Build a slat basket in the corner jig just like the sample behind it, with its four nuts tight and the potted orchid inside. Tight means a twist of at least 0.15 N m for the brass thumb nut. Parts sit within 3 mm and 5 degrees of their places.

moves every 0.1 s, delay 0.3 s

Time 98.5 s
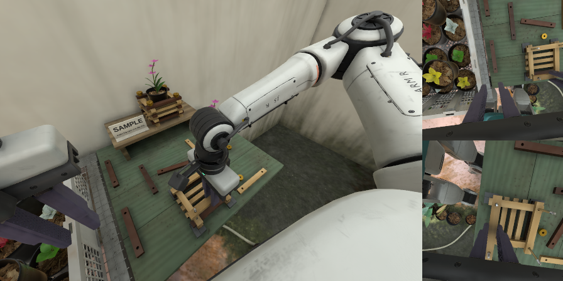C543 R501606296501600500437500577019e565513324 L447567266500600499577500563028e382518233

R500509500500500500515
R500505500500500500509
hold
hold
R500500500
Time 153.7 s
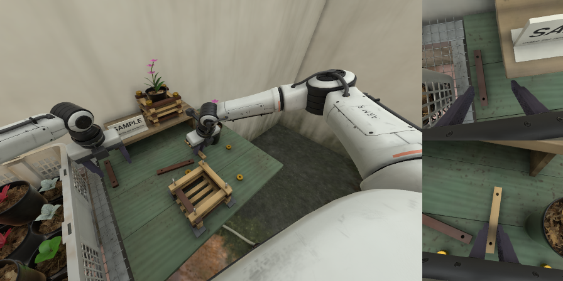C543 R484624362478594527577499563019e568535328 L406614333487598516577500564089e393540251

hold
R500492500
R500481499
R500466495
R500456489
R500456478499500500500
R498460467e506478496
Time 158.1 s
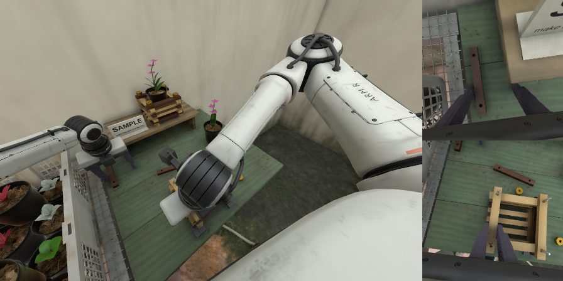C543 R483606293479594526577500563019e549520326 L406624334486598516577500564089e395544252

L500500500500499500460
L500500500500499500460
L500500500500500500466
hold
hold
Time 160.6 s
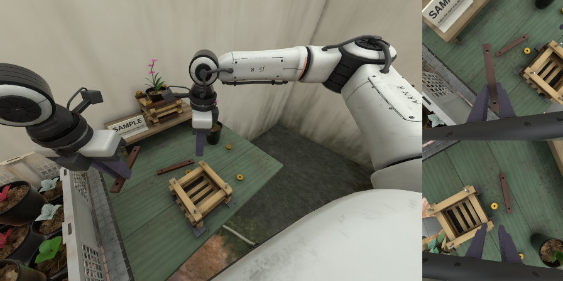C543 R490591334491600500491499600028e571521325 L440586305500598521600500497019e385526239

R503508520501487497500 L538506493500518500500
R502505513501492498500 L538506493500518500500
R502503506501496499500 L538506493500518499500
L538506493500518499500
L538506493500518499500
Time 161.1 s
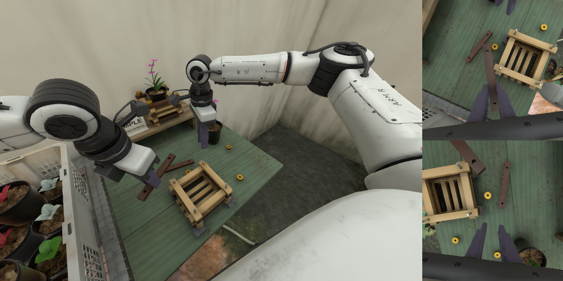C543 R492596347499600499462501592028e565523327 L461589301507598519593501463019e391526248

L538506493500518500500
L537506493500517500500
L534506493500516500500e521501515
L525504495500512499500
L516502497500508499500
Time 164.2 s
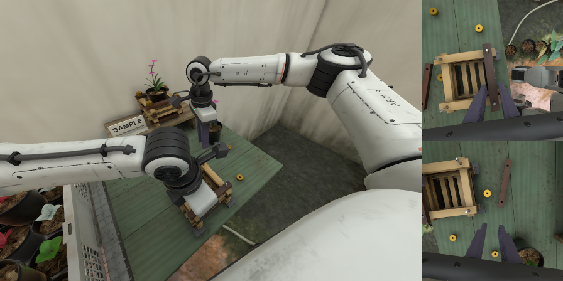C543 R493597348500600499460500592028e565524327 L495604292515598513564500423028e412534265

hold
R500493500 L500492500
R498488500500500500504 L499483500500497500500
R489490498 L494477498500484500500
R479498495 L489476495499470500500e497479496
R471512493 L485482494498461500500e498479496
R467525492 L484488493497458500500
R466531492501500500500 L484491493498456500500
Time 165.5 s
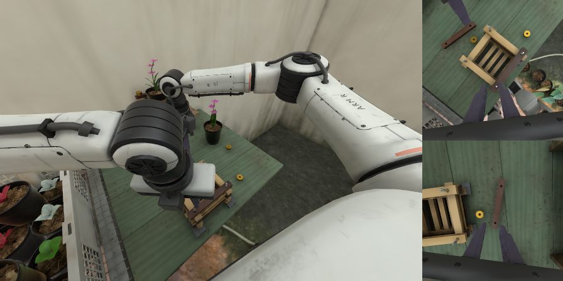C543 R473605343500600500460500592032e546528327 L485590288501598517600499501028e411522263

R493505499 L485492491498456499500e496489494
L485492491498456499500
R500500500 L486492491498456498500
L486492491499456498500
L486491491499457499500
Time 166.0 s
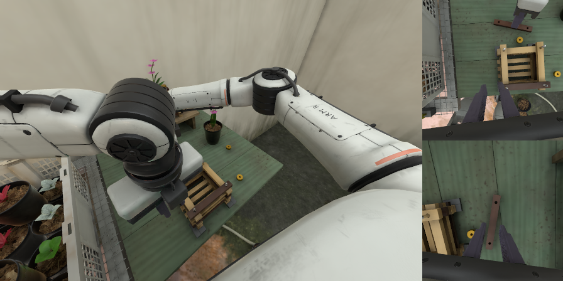C543 R463615341501600500460500592032e534534325 L477585283491599510566498575028e410515260

L486491491499457499500e491488488
L487492491500456498500e488487485
L487492491501456498500e487489484
L487492491501456499500e487490483
L487492492500456499500e486490481
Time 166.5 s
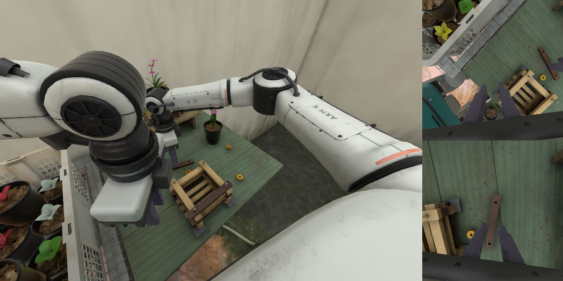C543 R463615341500600500460500592032e535534325 L469580278490600499489499599028e404510255

L487491492500456499500e487490480
L487491492501457499500e487489479
L487491493502457499500e488489478
L487491493501456500500e489489477
L487492492501456500500e490489476
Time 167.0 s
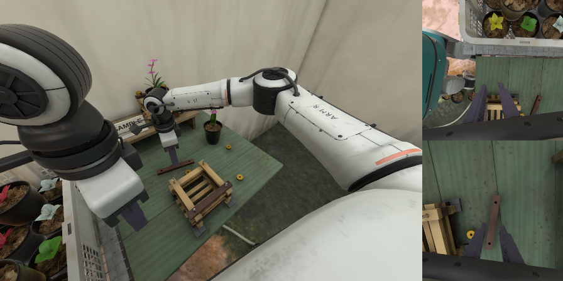C543 R463615341500600500460500592032e535534325 L462576273496600495418499558028e397504244

L487492493502456500500e492488476
L486492493501456500500e493488476
L486491493501457500500
L486491493501458501500
L487492494501460501500
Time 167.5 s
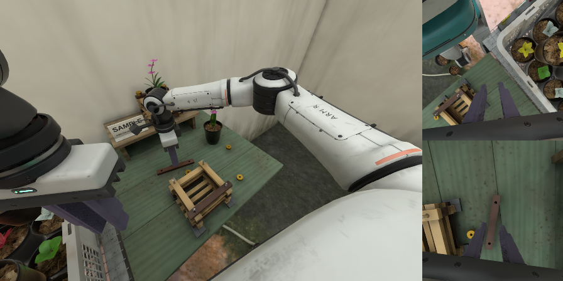C543 R463615341500600500460500592032e535534325 L455571269500600497402500478028e391498231

L491495496501470501500
L494497497501481501500
L497498498500490500500
hold
hold
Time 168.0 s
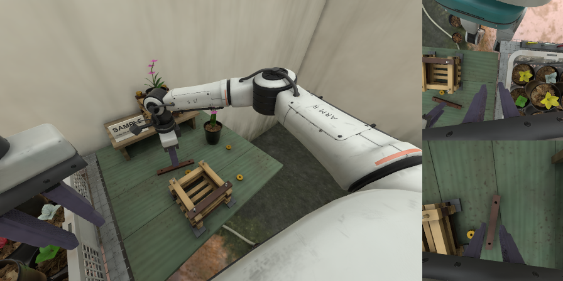C543 R463615341500600500460500592032e535534326 L448567266501600500442500418028e388494220

hold
R500505500
R500511500
R500517500
R499520500
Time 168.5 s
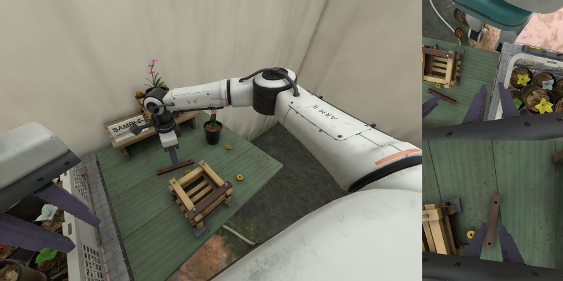C543 R462615341500600500460500592032e535534326 L447567266501600500450500414028e388493219

R499518500
R499512500500500500468
R500506500
hold
hold
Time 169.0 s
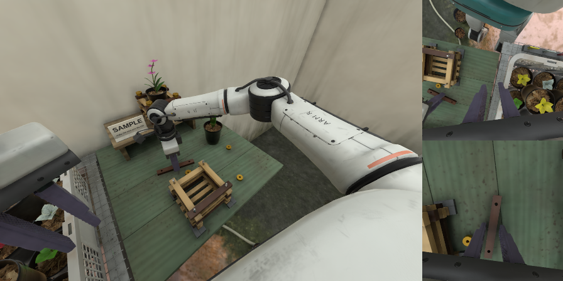C543 R462624341500600500460500592032e533538325 L447567266501600500449500414028e388493219

hold
hold
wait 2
R500492500
R501483499500499500500
R506471494500497500500
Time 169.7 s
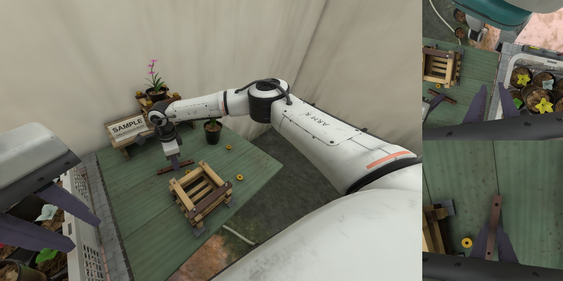C543 R462625341500600500460500592019e533539325 L447567266501600500449500414028e388493219

R512463488500495500500
R519462480499491500500
R525466473499488500500e529476503
R527469472499487500500 Le503497499
R526471473499488499500
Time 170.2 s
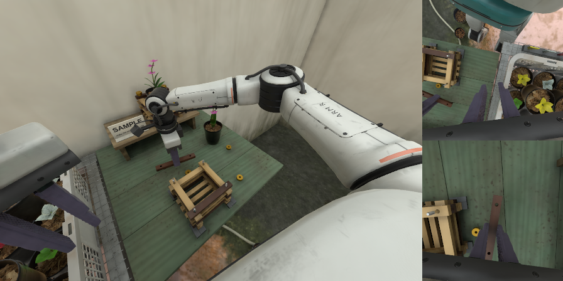C543 R466611337499600501454499589019e538532326 L447567266501600500449500414028e388493219

R520478479499491499500
R512487487499495499500
R506494494499497499500
hold
hold
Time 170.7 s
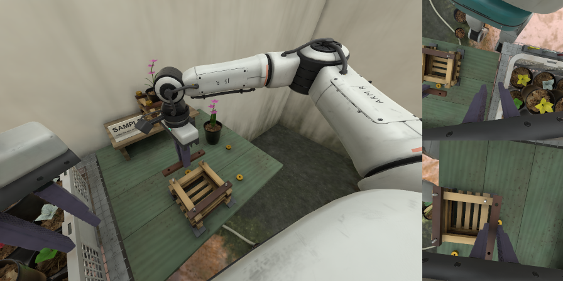C543 R478596324499600501437499578019e553522327 L447567266501600500449501414028e389493218

hold
R502501495500501500500
R504502491
R505503491
R504504493
R502506495
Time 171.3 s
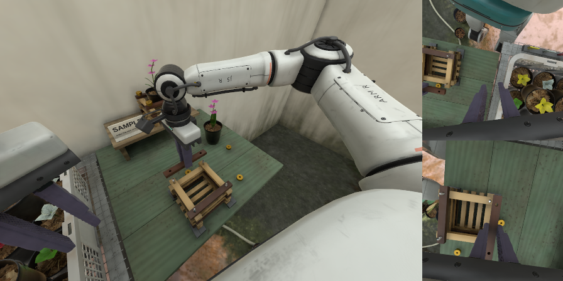C543 R479596322500600500436500577019e554521327 L447567266501600500449500414028e389493218

R501507498
R500507500
R500506500
hold
R500501500
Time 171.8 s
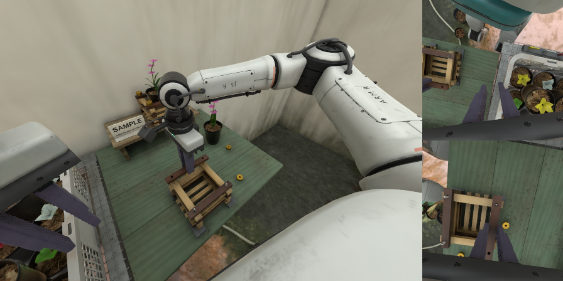C543 R481598319500600500437500577019e556522327 L447567266501600500449500414028e389493218

hold
hold
R500504500
R500508500
R500509500
R500508500500500500515
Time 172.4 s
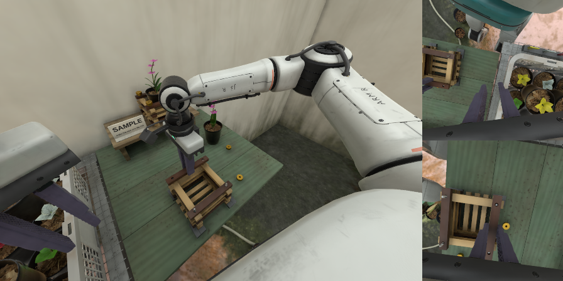C543 R481600319500600500437500577019e555523327 L447567266501600500449500414028e389493218

R500505500500500500509
R500503500
R500501500
hold
hold
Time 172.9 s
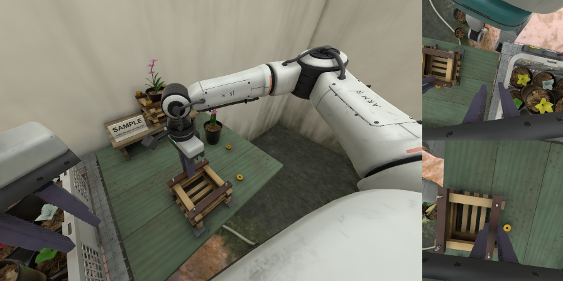C543 R481604319500600500437500577019e555525328 L447567266501600500449500414028e389493218

hold
hold
hold
hold
R500493500
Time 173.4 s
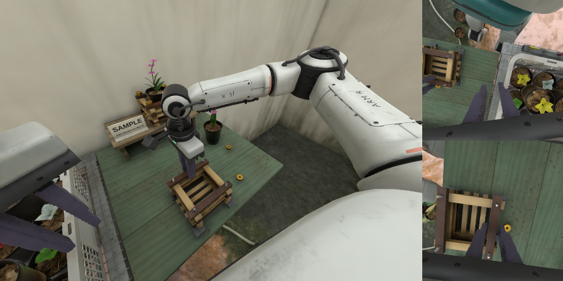C543 R481604319500600500437500577028e555525328 L447567266501600500449500414028e389493218

R501485502500501500508 L500500501500500500508
R509481511500505500500 L503503507
R517481521500509500500 L507508516
R525489530500512500500 L513513529
R530497536500514499500 L518518540
R532501539500515499500e528499496 L520521545
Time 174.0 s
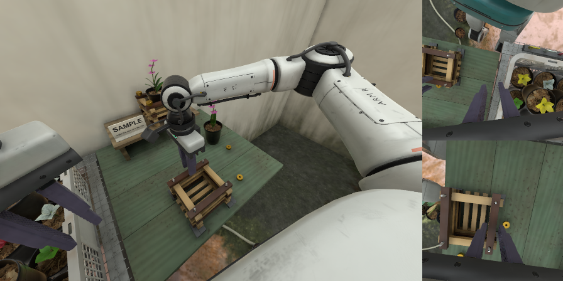C543 R483599321500600500439500579034e558523327 L448567267501600500449501414029e389493220

R532502539500516500500 L521521547
R531501538500516500500 L521521547
R532501538500515499500 L521521547e531512538
R532501539501515499500 L521521547501501501500
R532503539501516500500 L521521547
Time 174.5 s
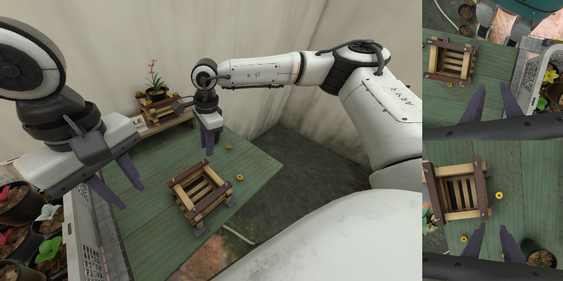C543 R498596340500600500462500593036e572523325 L457577288500600499450499414036e400495241

R530511537501515500500 L521522548
R527519533501513499500 L520523547
R520530524500510499500 L519527544
R512536515500506500500 L517533539e535529521
R506531508501503500500 L512541530
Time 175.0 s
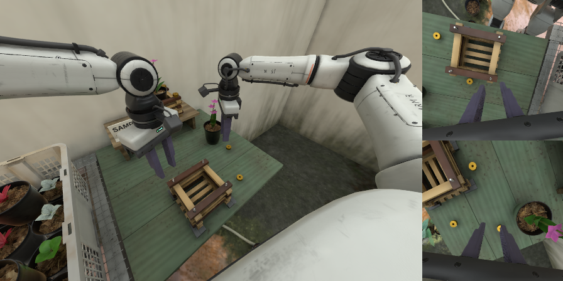C543 R516598361500600500491500600036e581526324 L468588313499600499449499414036e418505261

R502520502 L508544520
R500509500 L504536510
L501525504
L500512502
hold
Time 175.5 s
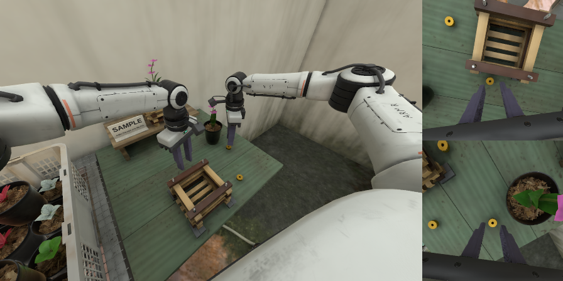C543 R522614369500600500502500600036e581533324 L476608331499600499449499414036e435523272

R500500500 L500500500
hold
L500501500
L501505500
L501510500
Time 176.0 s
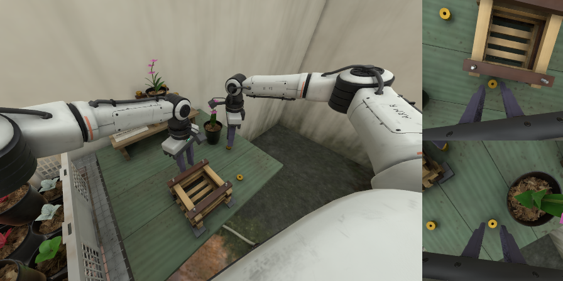C543 R522614369500600500502500600036e581533324 L477615332499600500449500414036e436527272

L501517500
L501520500500499499500e503508501
L501517500e503506501
L500511500501500500464e500506501
L500506500e499503500
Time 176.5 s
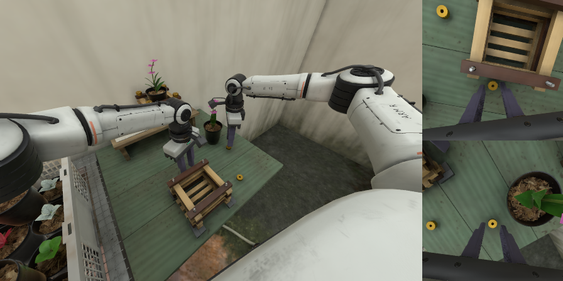C543 R522614369500600500502500600036e581533324 L477619332499600500449500414036e437530273

hold
hold
L500500500
hold
hold
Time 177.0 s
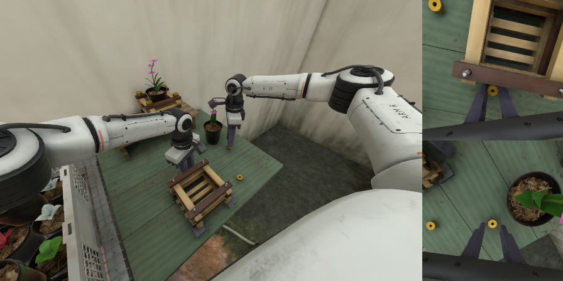C543 R522614369500600500502500600036e581533324 L477625332500600500449501414024e437532273

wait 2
L500493500
L500484500
L500471500
L500461500
L500455497
L501454493499498500500e496471493
L503462480499495500500
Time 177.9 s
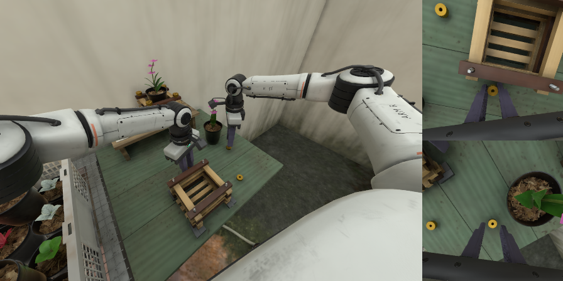C543 R522614369500600500502500600036e581533324 L477618332500600501449501414024e436528273

L506474466499492500500
L506486457499490500500
L506495453499489500500e483475485
L507499451499489500500e487476485
L508500451499489500500e490479486
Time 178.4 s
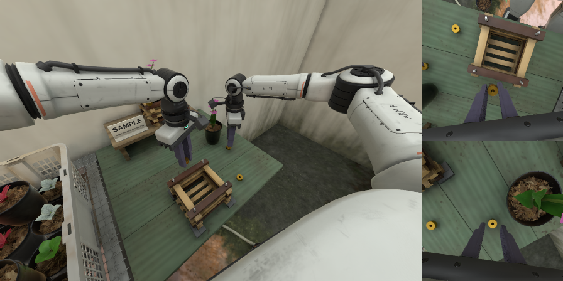C543 R522614369500600500502500600036e581533324 L478596324500600501455501410024e430513268

L507500453499489500500e492482487
L506500457499490500500e495483488
L505500468499493499500
L503499480499495499500
L502500491
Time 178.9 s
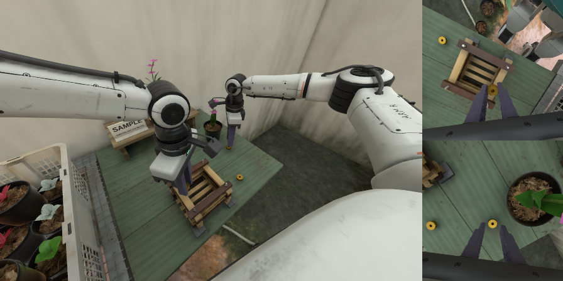C543 R522614369500600500502500600036e581533324 L482595298499600501475501403024e423500260

L501500497
hold
L500500500
L501500500
L507501499
